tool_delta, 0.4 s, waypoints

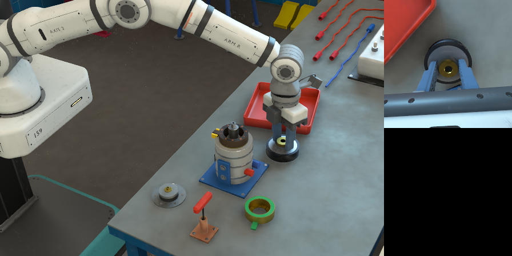R 170 935 1137, -1 100 0, 56 0 -83, 36. Camera 971, -4 61 79, 100 6 0

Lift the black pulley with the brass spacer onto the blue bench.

R500500502500500500519
